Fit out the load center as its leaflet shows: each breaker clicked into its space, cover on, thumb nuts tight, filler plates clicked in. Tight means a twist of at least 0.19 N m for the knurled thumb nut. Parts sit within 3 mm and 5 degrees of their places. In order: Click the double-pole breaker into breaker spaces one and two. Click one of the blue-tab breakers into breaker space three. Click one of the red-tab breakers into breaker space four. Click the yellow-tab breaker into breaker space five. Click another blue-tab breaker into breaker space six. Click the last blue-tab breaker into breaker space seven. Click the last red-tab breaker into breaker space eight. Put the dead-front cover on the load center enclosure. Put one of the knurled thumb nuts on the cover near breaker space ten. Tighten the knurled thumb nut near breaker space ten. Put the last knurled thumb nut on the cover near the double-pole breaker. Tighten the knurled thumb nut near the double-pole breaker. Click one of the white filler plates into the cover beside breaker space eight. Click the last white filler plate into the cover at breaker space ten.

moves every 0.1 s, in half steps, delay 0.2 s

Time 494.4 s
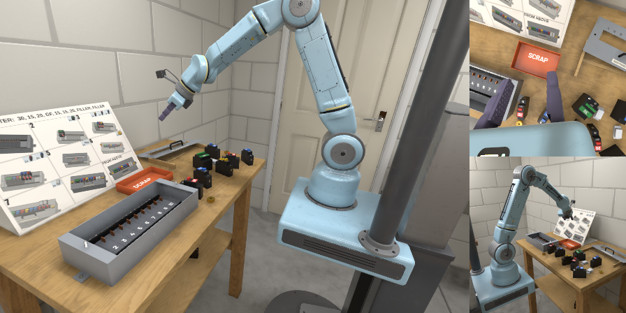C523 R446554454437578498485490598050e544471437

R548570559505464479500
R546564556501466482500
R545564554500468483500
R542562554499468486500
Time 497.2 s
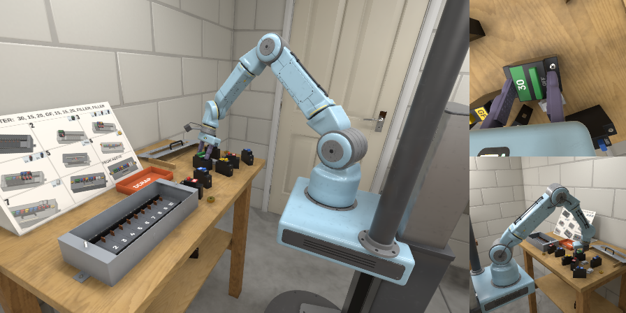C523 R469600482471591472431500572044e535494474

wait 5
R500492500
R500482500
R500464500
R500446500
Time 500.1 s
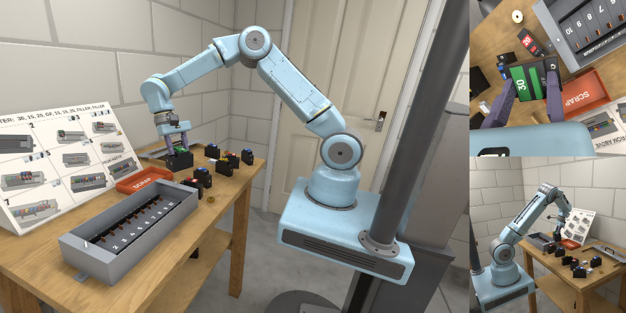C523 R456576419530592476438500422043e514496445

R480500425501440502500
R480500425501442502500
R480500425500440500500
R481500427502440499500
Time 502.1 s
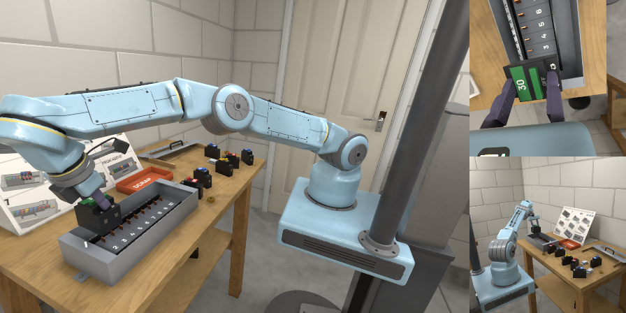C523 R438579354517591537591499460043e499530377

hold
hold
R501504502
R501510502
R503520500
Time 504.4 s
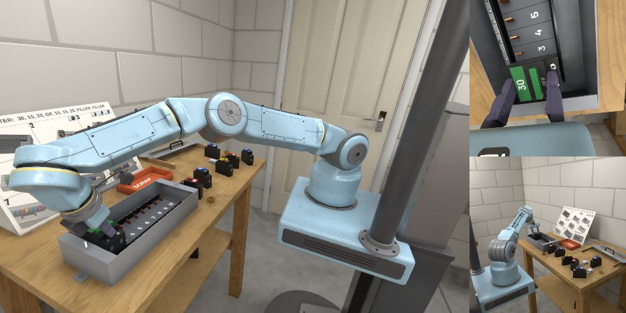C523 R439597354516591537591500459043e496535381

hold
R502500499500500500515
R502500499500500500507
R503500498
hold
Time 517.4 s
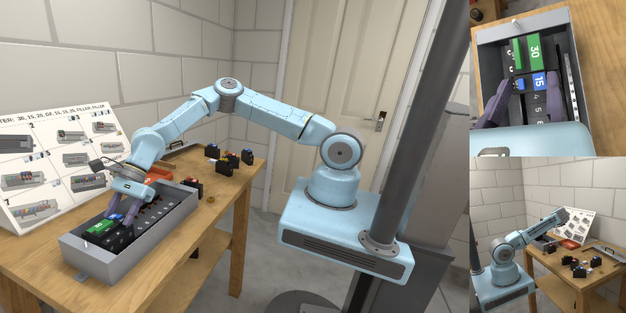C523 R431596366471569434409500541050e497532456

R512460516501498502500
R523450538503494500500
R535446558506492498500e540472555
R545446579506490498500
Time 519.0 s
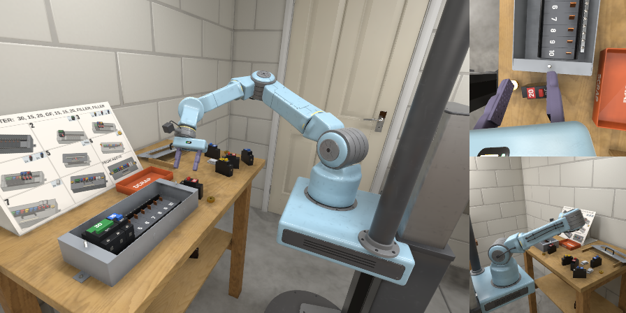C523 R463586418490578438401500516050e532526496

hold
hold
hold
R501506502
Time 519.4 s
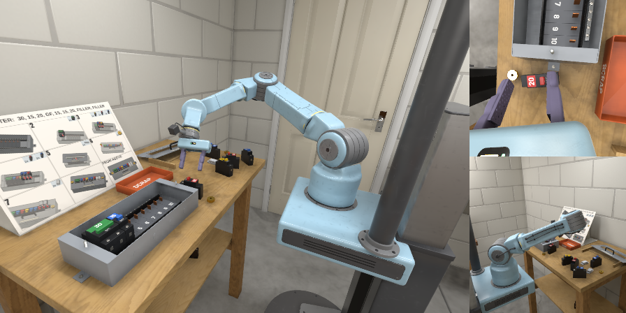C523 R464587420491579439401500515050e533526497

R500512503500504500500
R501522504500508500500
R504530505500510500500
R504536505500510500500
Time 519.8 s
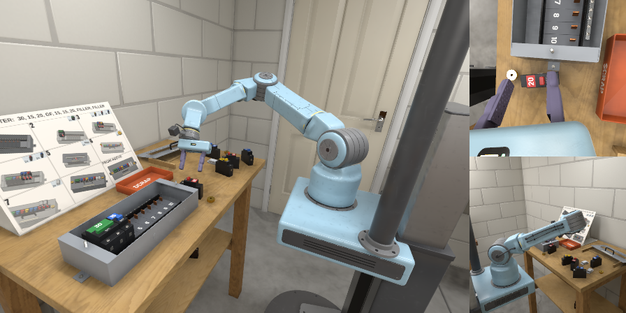C523 R464589421490579439401500517050e533526497

R502534503500508500500e500516507
R501530502
R500524503
R500518500
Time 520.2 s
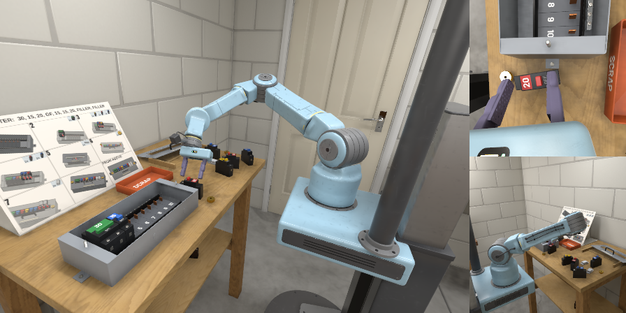C523 R465596422486579440403500523050e533529498

R500510500500500500460
R502504499500500500460
R504502499500500500460
R504500499500500500460
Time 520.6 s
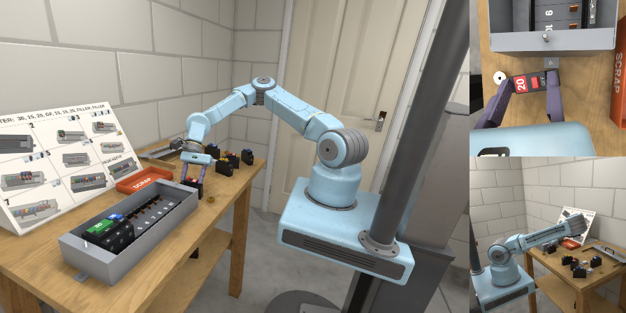C523 R465599422486579440403500523047e533531498

R502500499500500500490
R500500500500500500490
R500500500500500500490
hold
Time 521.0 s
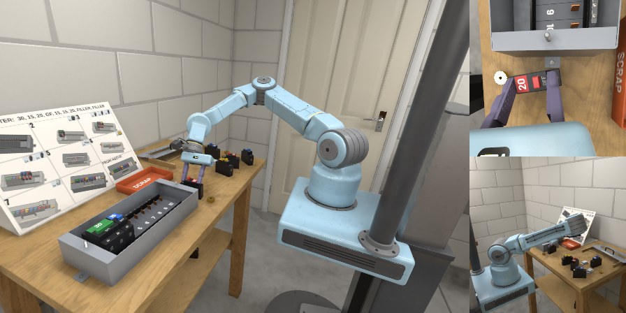C523 R466599422486579440403500523043e533530499

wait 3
R500492500
R500482500
R500464500
R500448500e513474498
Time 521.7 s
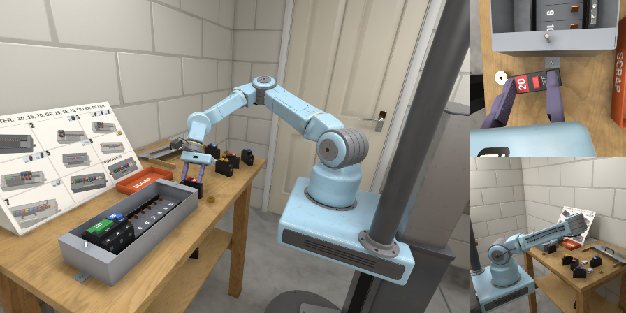C523 R466598422486579440403500523043e534529498

R500436497500498500500e512472496
R499434496500492500500e507472492
R496440488503482500500e492480486
R495454479503470500500
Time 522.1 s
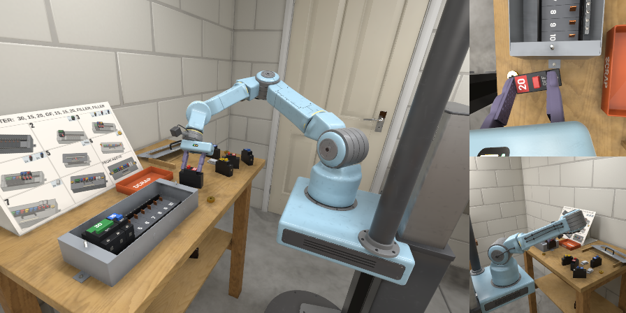C523 R466585421487579440402500521043e536523497

R492466469502454499500
R491478460502444499500
R490488455502440499500e430518452
R491492457500438500500e428520446
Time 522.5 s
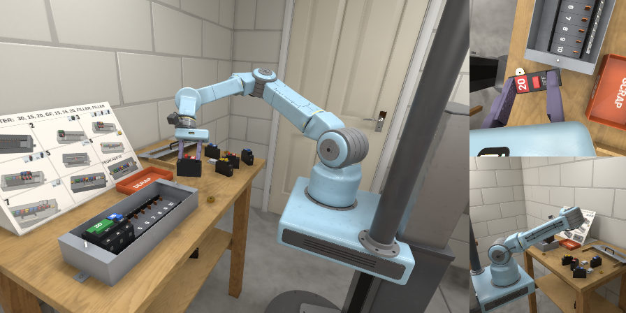C523 R464577415506580440401500489043e527523491

R491496460500438500500e431512436
R489500458500436500500e431508426
R489502458500436500500e434506420
R489502461502438499500e437504414
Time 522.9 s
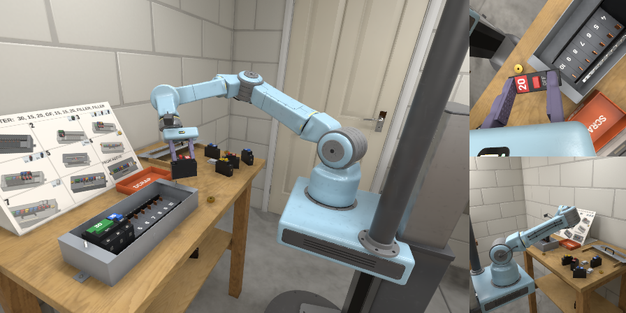C523 R462576406532580449416500446043e512526477

R489500461502438499500
R487502462501438502500
R486502463501438502500
R486500463500438500500
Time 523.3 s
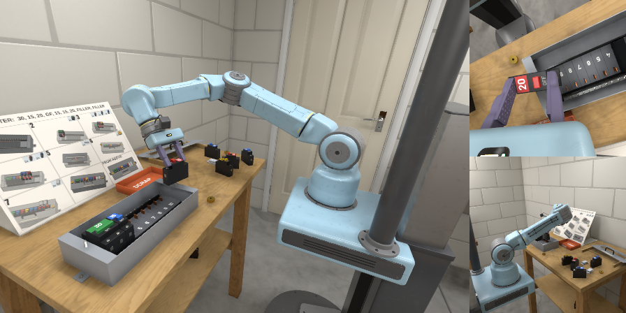C523 R460576398552580469449500414043e501526458

R486500463502438499500
R486500463503438500500e475496394
R483500463501436502500e481496393
R484502465500438500500
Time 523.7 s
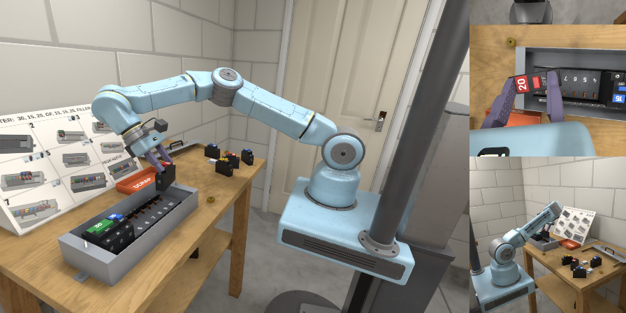C523 R457575390560580496494500400043e494524436

R482500466500438500500
R481500464501436502500
R478500464501436502500
R478502464501436502500
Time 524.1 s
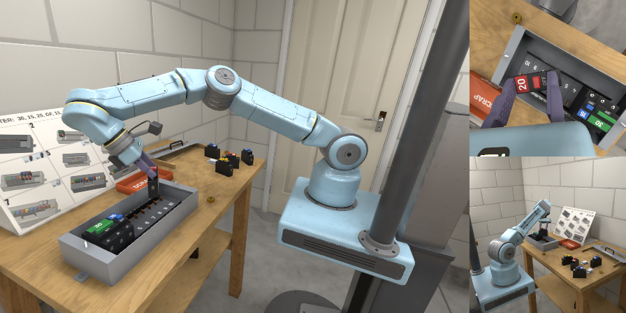C523 R453576382556580523539499408043e493522413

R478506464503438500500
R478508464503438500500
R481512467502442499500
R483514473502450499500e505510466
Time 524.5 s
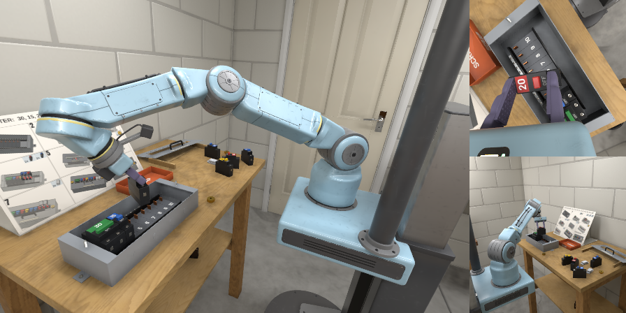C523 R449577374540580546576500435043e495523395

R486510481503464500500e502510479
R491506487503478500500
R496502495
R499500498500498500500
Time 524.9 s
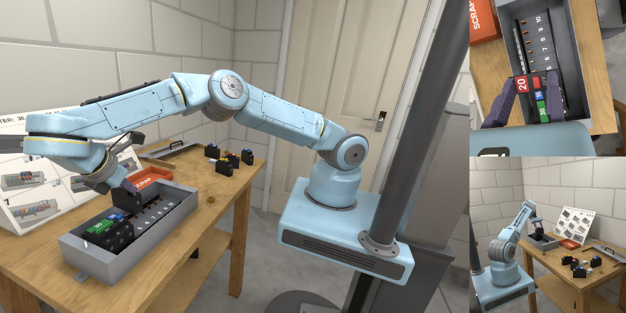C523 R446579369526579556591500459043e496525390

R500500500
hold
hold
R498504501
R498510501
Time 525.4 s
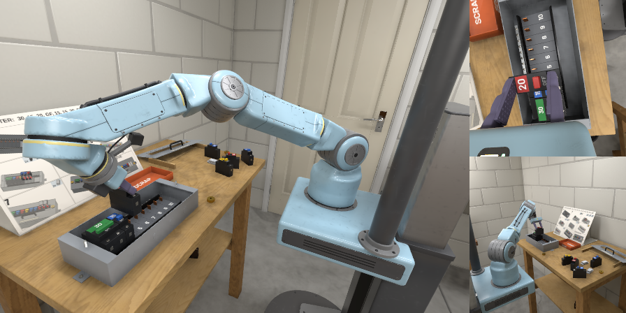C523 R446579369525579556591500459043e496525389

R497522500
R499530498
R499536498
R499538498
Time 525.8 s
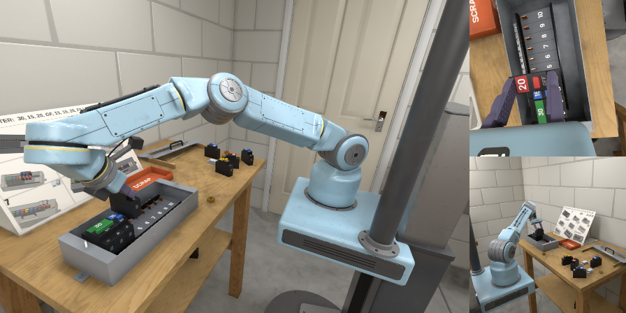C523 R445583369525579557591500459043e495527390

R499536498
R499532498
R499526498
R499522498
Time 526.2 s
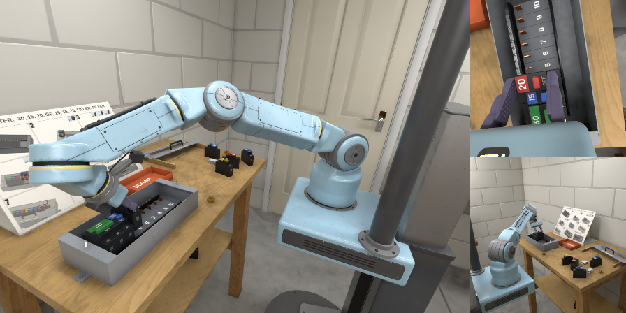C523 R445591369525578557591500459043e494532390

R500520500
R500518500
R500516500
R500514500
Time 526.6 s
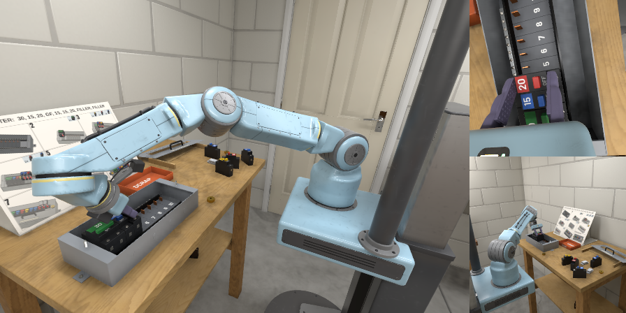C523 R445596369525579557591500459043e493534390

R500512500
R499512498
R499510498
R500508500
R500504500
R500502500
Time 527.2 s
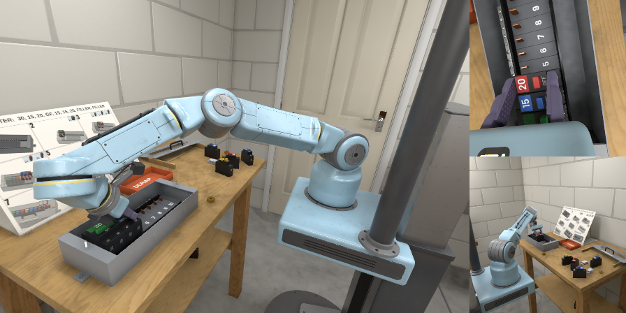C523 R445596369525579556591500459043e493535390

hold
hold
R502502499500498500514
R502500499500498500507
R502500499
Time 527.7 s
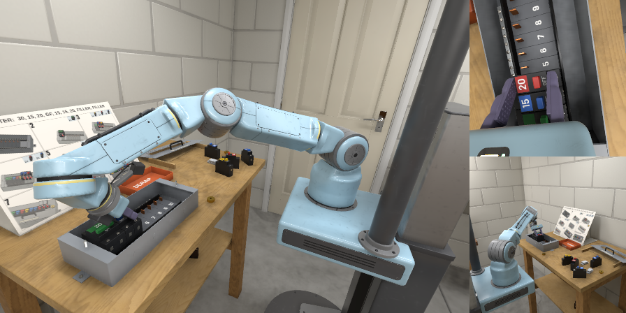C523 R445596369525579556591500459043e493535390

R502498499
R502494499
R500484500e500494503
R501474504499504506500e501482514
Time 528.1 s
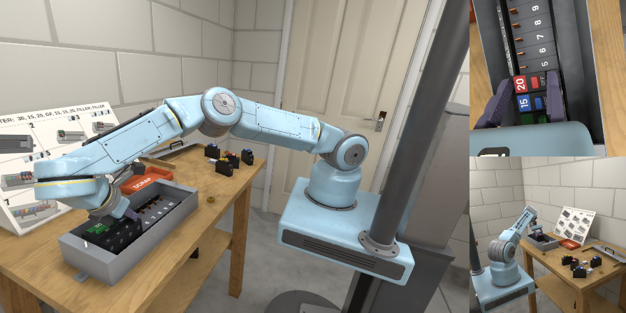C523 R446596369525579557592500460050e493534390

R501466509497506512500e502466530
R506460518494512522500e502452560
R507464527490518534500
R507468537486524542500
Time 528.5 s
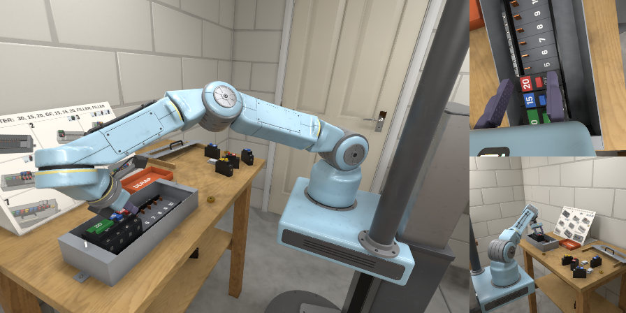C523 R446590370521581555590505457050e493527397

R510472537481526546500
R509472540477530549500
R509472540475532548500
R509472540473534547500e525482616
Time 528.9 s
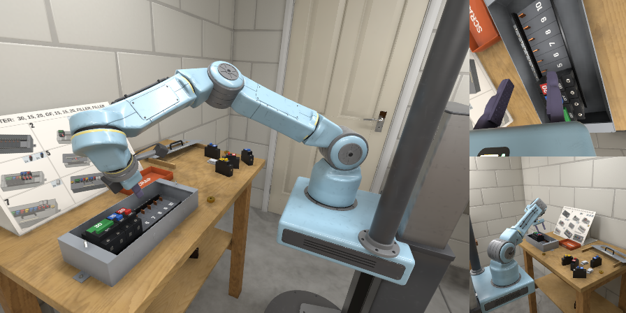C523 R448583377502591542576526440050e495517421

R511470542471534546500e528492616
R509470543469534542500
R509472540465534540500
R511472542462532540500
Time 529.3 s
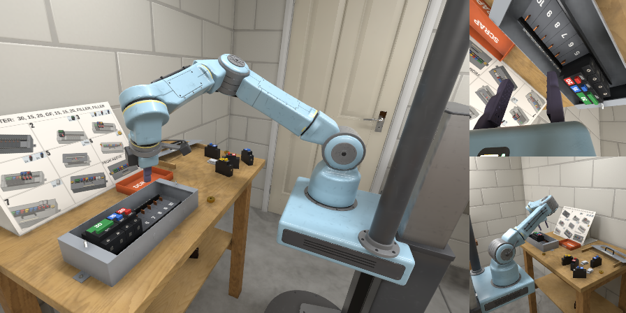C523 R450577386478594525548533419050e501514445

R509470543461532538500e540522602
R511468542459532535500e540532599
R511470542458530533500e541538594
R514474547458532528500e543538585
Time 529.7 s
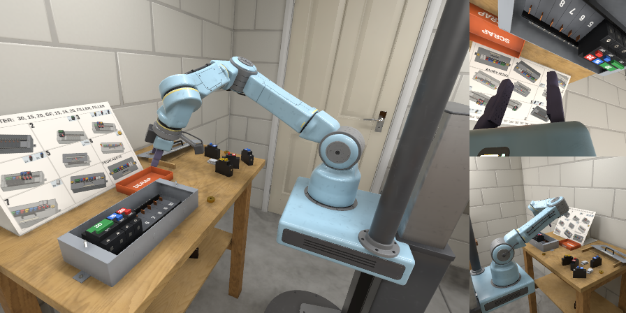C523 R452570395455589507518517403050e510518468

R519480553460538519500e544538577
R528488562464544512500e545534569
R535494568468548504500e546528560
R540498575469554498500e548524556
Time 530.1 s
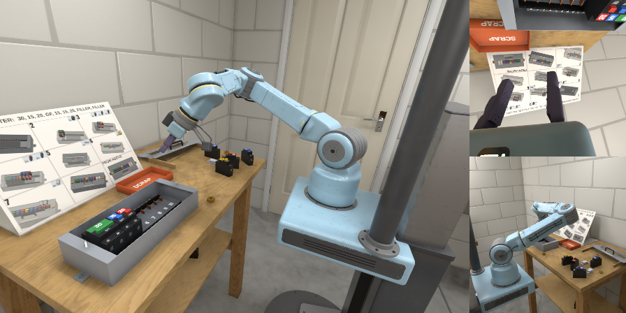C523 R456565406439579496490488401050e519525485

R539502578470554497500
R538504576470554497500
R540504575470554497500
R539510571466550495500e553542548
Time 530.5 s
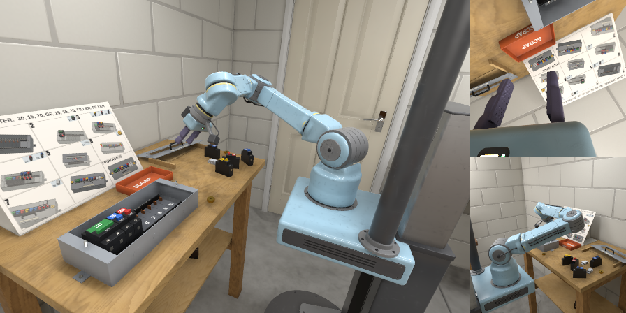C523 R464564422439579502454466418050e530530496

R538516566462546496500e553568553
R534524560455542493500e554584550
R532528554451538491500e556596546
R531532552449534488500
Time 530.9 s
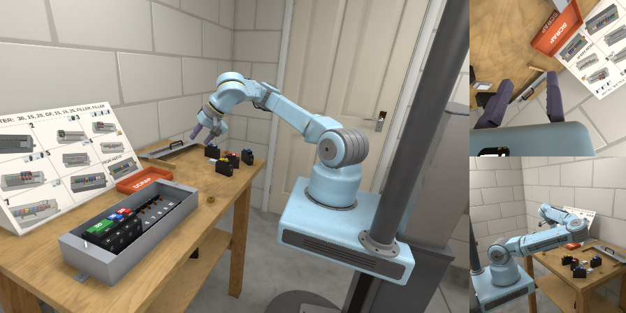C523 R472567437443582502428451451050e541543507

R531532549449532488500
R530532548449534485500
R531534549450534482500
R531532549451532481500
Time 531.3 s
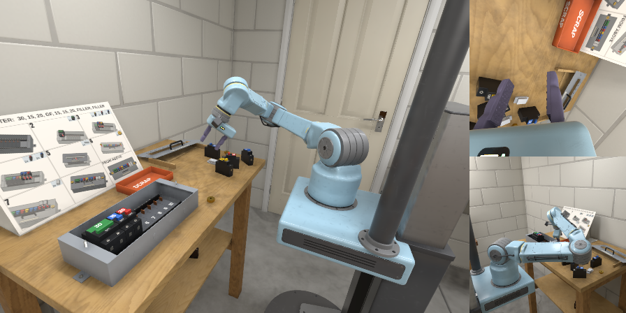C523 R479573448449584484415447493050e554565514

R531532549452532478500e565568507
R531532549453532477500e573534509
R531532549454532474500e580516511
R529526543458528473500e568510508
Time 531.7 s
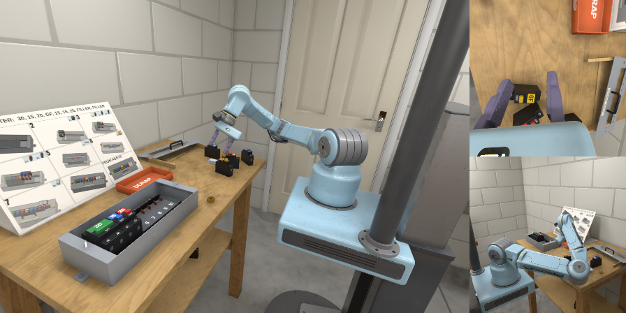C523 R486580459456583465411466531050e569579516

R523524538465524476500e555510504
R516516528475518483500e538508502
R511510519485510489500
R506506508491504494500
